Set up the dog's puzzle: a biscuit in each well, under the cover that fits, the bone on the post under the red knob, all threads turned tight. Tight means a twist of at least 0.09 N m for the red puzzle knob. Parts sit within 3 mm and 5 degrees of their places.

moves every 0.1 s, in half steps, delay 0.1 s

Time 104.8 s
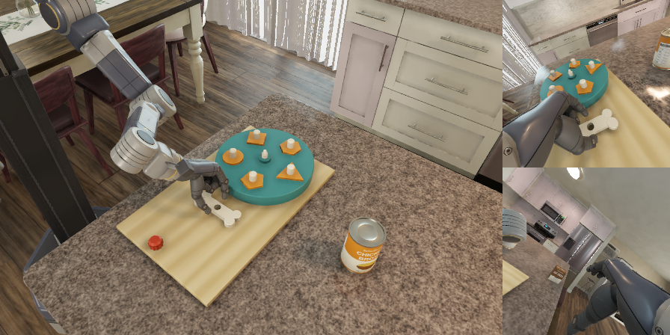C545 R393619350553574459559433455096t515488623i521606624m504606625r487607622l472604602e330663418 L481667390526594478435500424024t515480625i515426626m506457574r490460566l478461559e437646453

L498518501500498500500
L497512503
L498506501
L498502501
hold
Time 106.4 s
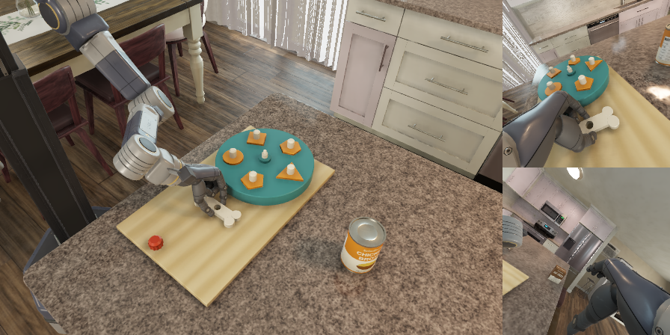C545 R393619350553574459559433455096t515488623i521606624m504606625r487607622l472604602e330663418 L481671391527594478436501423014t515475624i515435626m506457574r490460565l478461559e436647454

L500476500500504500500t501489498i502511497m500500497r500500497
L500464503500510500500t500493498i501507498m500500497r500500497l500500498
L502460509500522500500t500494499i500506499m500500497l500500498e518494519
L506460511500530500500m500500497r500499498e519496531
L510460512500534500500m500500497l500499499
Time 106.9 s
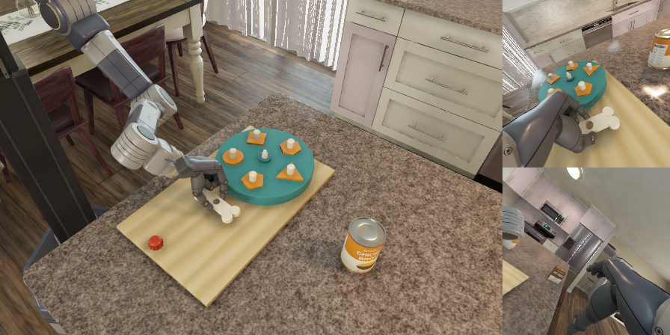C545 R393619350553574459559433455096t515488623i521606624m504606625r487607622l472604602e330663418 L481664391524594476429500429014t515475624i515436626m507457569r491460561l479460555e438646455

L513460516500538500500m500499498r499499499l500499499
L515464522500538500500
L518468526500538500500
L523472528500538500500
L525476531499538498500e506502552
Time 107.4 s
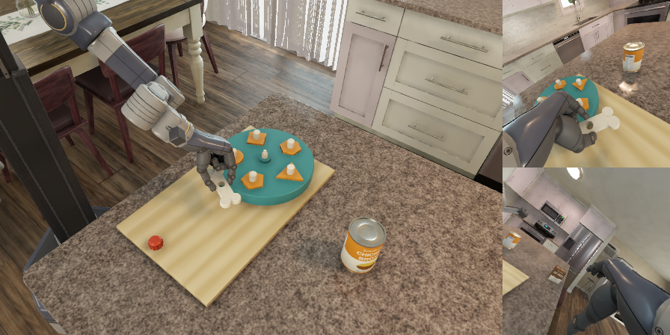C545 R393619350553574459559433455096t515488623i521606624m504606625r487607622l472604602e330663418 L485654396514594470409500458014t515475625i515436626m507456567r490459560l478459554e441647466

L526482533499538498500e503502554
L528488534500538500500
L528492534500538500500
L528494534500538500500
L528496534500538500500
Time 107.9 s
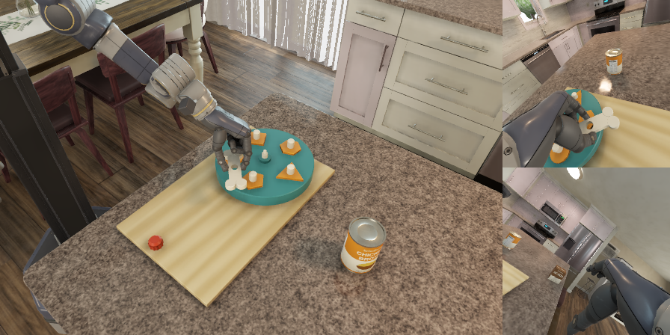C545 R393619350553574459559433455096t515488623i521606624m504606625r487607622l472604602e330663418 L493650405502594466400500494014t515475625i515436626m507456567r490459560l478459554e441648481

L528498534500538500500
L528500534500538500500
L529500533499538498500e506488533
L528500534499538498500
L528500534500536500500
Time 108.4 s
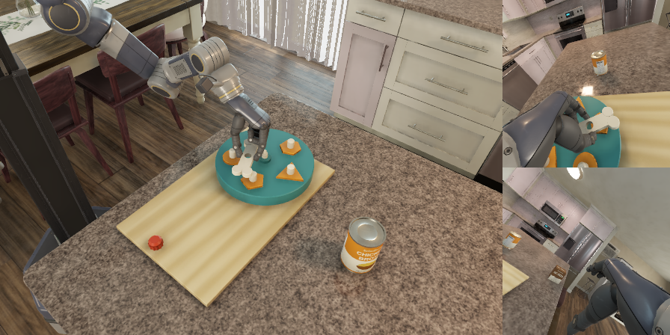C545 R393619350553574459559433455096t515488623i521606624m504606625r487607622l472604602e330663418 L501650414490594467405500531014t515475625i515436626m507456567r490459560l478459554e441647491

L526502533500536500500t501492499i501507498
L524504530500536500500t501491498i501508497r500499499
L523504528500530500500t501490498i501509497m500500499r500499498l500500499
L519504523500522500500t501489497i502510497m500500498l500499498
L511506517499512498500t501488497i502512497m500500497r500499498
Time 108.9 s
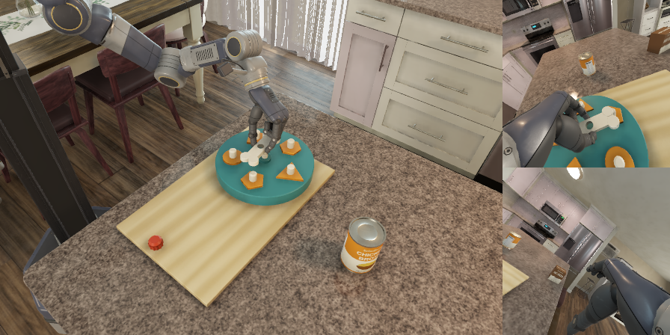C545 R393619350553574459559433455096t515488623i521606624m504606625r487607622l472604602e330663418 L508652423479594473420500560014t515475625i515436626m507456566r490458559l478459554e445642495

L506508511500506500500t501490497i502511497r500499498l500499498
Lt501494499i501507499r500499499l501500499
Lm500500501r500500501l501501501
Lm500500502
Lr500501502l500501502
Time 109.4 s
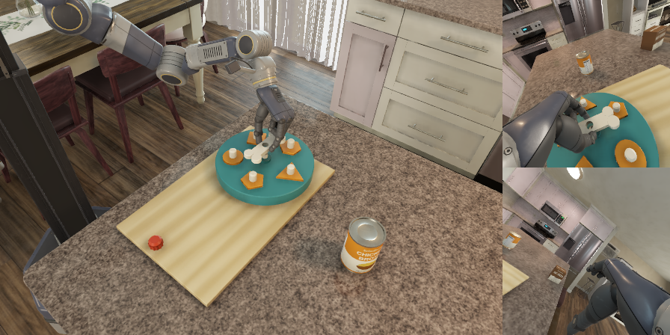C545 R393619350553574459559433455096t515488623i521606624m504606625r487607622l472604602e330663418 L511653425477594474424500565014t515475624i515436626m507456564r490457557l478459552e446640496

Lm500500502
hold
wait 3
L496500498499500498500
L496500498497500497500
L497504500
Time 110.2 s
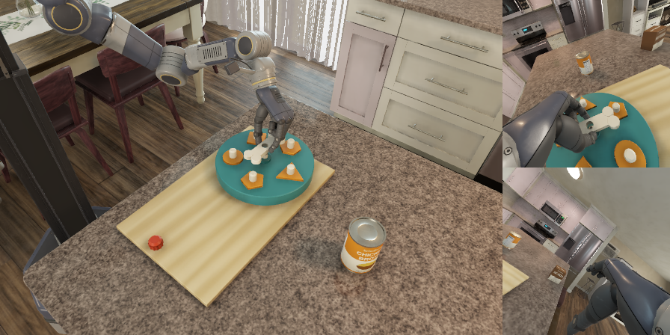C545 R393619350553574459559433455096t515488623i521606624m504606625r487607622l472604602e330663418 L510654425478594473424501565014t516475625i515436626m507456566r490458559l478460553e445641496

L497508503
L497514503
L497518500
L497518500
L497516500
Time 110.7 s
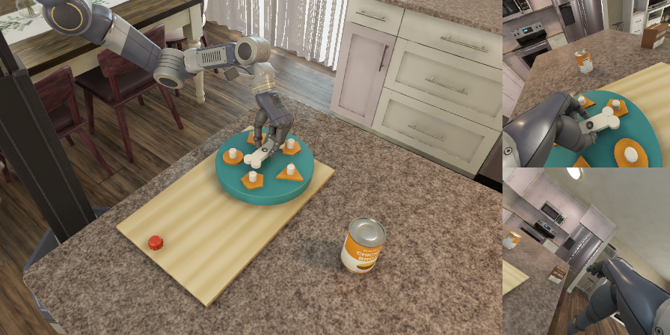C545 R393619350553574459559433455096t515488623i521606624m504606625r487607622l472604602e330663418 L510658425478594473424501565014t516475625i515436626m507456566r490458559l478460553e444643496

L498510501
L497506503
hold
L497498500
hold
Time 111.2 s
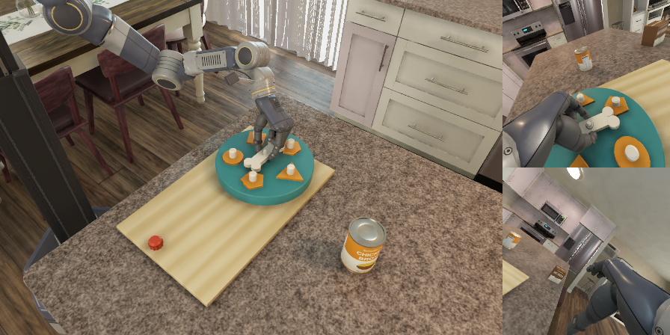C545 R393619350553574459559433455096t515488623i521606624m504606625r487607622l472604602e330663418 L510660425478594473424501565014t516475625i515436626m507456566r490458559l478460553e442644495

hold
Lt500495499i500505498
Lt500498500i500502500
Lt500501500i500499500
Lt500502500i500498500
Lt500504500i500497500
L497496500t500504500i500496500
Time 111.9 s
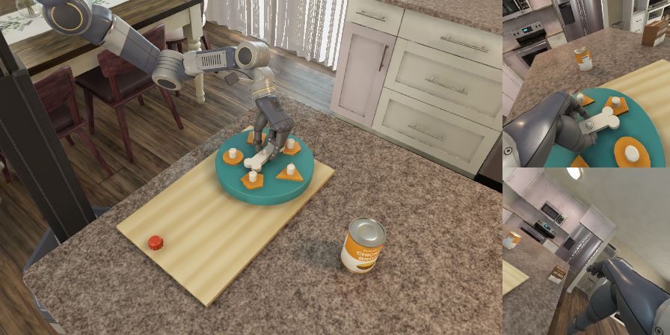C545 R393619350553574459559433455096t515488623i521606624m504606625r487607622l472604602e330663418 L510660425478594473424501565016t515476625i515434626m507456566r490458559l478460553e443644495

L497492500t500507500i500490500m500501503r500501503l500501502e505492506
L497484500t500503500i500492499m500502504r500501505l501501504
L493472498i500495499m499500506
L484466490502498499500m499500505r500500504l501500504
L465466469506492498500l500500502
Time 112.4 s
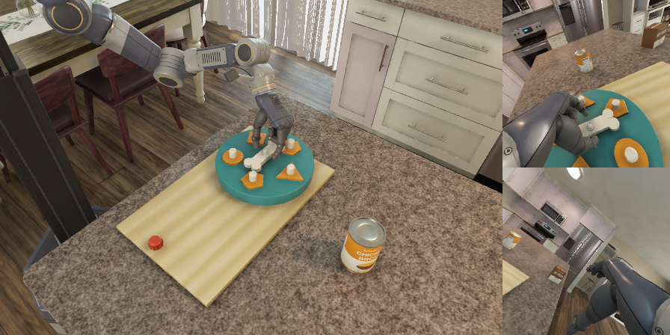C545 R393619350553574459559433455096t515488623i521606624m504606625r487607622l472604602e330663418 L510657425479594473424501565026t515482625i515425626m507457571r490459563l479461557e444642496

L444472450507484497500l500500502
L429484437510480497500i500501500r500500501
L425494432512476496500
L424502431512476496500e502506465
L424506431512476496500e509500457
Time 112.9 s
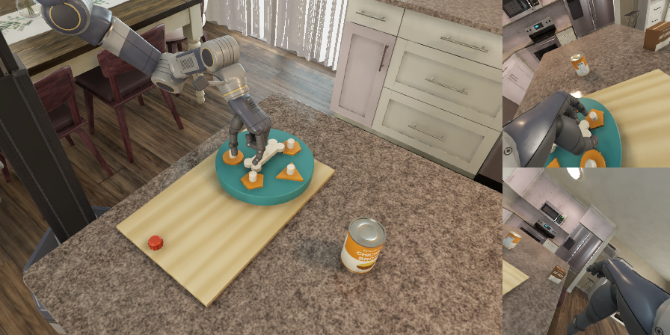C545 R393619350553574459559433455096t515488623i521606624m504606625r487607622l472604602e330663418 L496652411486596478415499552026t515482625i515425625m506457574r490459566l479461560e443645491

L424508431512476496500e512498444
L422510429512476498500e513494433
L424512431512474498500e511488424
L425514429512474496500e508484417
L425514429512476496500e503482408
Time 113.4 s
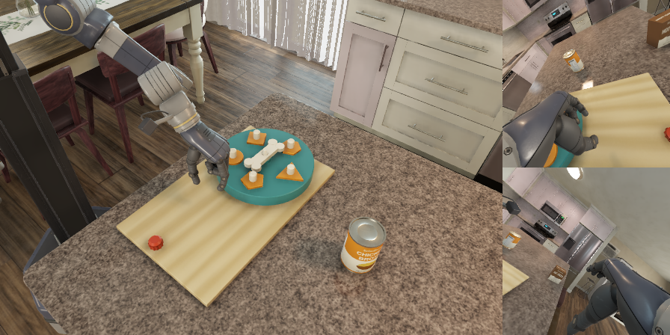C545 R393619350553574459559433455096t515488623i521606624m504606625r487607622l472604602e330663418 L475655392493599486405497531026t515482625i515425625m506457574r490459566l479461560e446644474

L425516432512476496500e495480401
L427518435512476496500e485478402
L431518437510478497500e476478406
L442520447509484498500e473482424
L455520460506488498500
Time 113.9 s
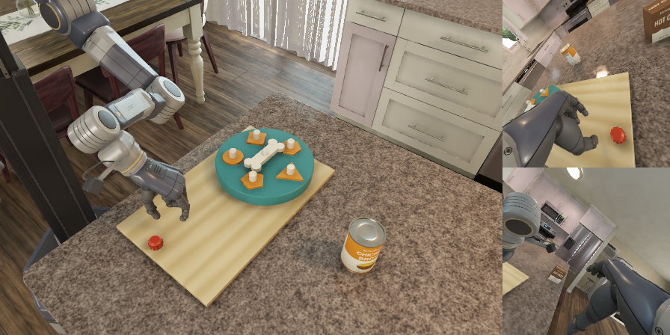C545 R393619350553574459559433455096t515488623i521606624m504606625r487607622l472604602e331663418 L456660373499600497400499508026t515482625i515425625m506457574r490459566l479461560e443638448

L473518476
L487514490500498500500
L493508498
hold
hold
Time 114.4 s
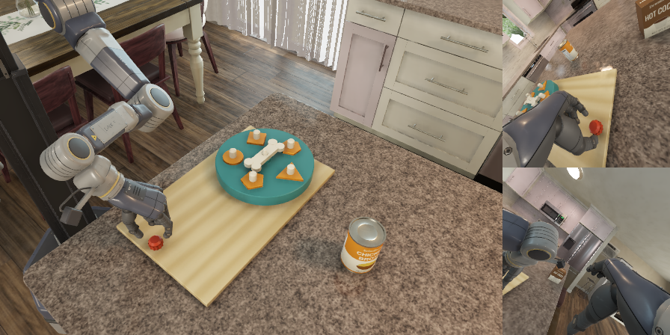C545 R393619350553574459559433455096t515488623i521606624m504606625r487607622l472604602e330663418 L449664367500600500400500502026t515482625i515425625m506457574r490459566l479461560e438637440

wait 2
L500498503
hold
L500500503
L500500503
hold
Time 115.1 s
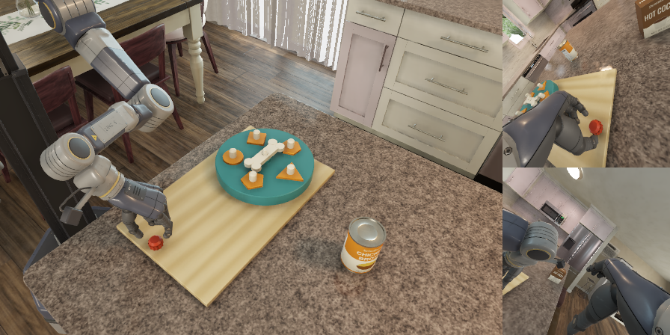C545 R393619350553574459559433455096t515488623i521606624m504606625r487607622l472604602e330663418 L449664367500600500400500502026t515482625i515425625m506457574r490459566l479461560e438637441

hold
L498508501
L498518501
L498522501
L500520500
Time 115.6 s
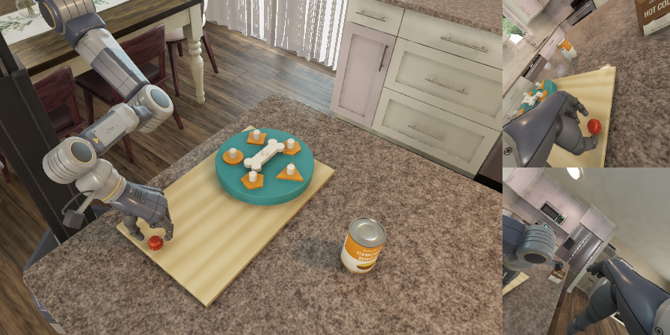C545 R393619350553574459559433455096t515488623i521606624m504606625r487607622l472604602e330663418 L449667367500600500400500502026t515482625i515425625m506457574r490459566l479461560e438638441

L498516501
L498512501
hold
hold
hold
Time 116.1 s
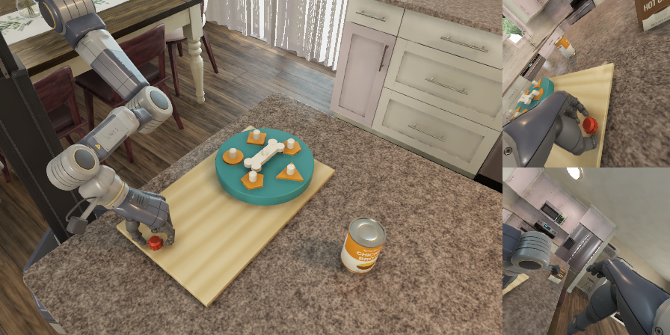C545 R393619350553574459559433455096t515488623i521606624m504606625r487607622l472604602e330663418 L449671367500600500400500502026t515482625i515425625m506457574r490459566l479461560e437640442

Lt500494500i500505500
hold
Li500505500
Lt500495500i500505500
Lt500495500i500505500
Lt500495500i500505500
L498494501t500496499i500504499
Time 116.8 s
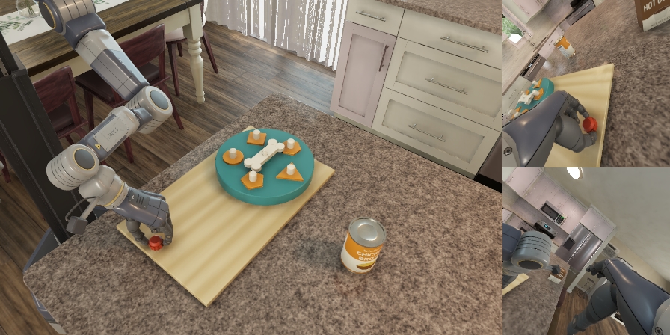C545 R393619350553574459559433455096t515488623i521606624m504606625r487607622l472604602e330663418 L449671367500600500400500502016t515475625i515431626m506457574r490459566l479461560e437640442

L498486501t500491497i501509497m500500498r500500498l500500498
L500476503t501486496i502515496m500500497r500500497l501500497
L503466507503498500500
L516452520503488500500t501486496m500500497r500500497l501499497
L529444530500478500500m500500497r500500497e527470499
